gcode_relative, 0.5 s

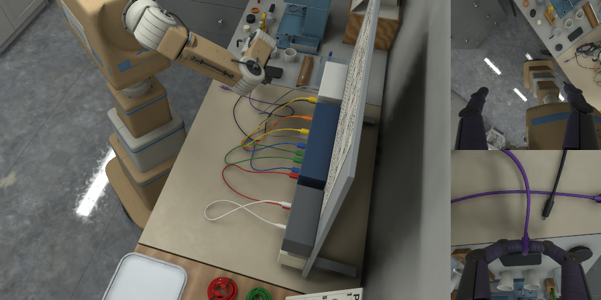R 434 -232 36, 27 15 -95, -47 89 1, 6, tips 0 -12 129, 0 10 130. L 358 198 557, 0 0 -100, 0 -100 0, 126, tips 0 75 146, 0 -74 147. Base. Camera -298 -1099 1177, 31 48 -82, 82 -57 -3

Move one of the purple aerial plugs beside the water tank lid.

T1 G91 G1 X18.4 Y-19.6 Z-30.4 A-0.4 B0.1 C-10.4 S0.0
T1 M100 (thumb) 0.0 0.8 0.4
T1 M100 (index) 0.0 0.4 1.0
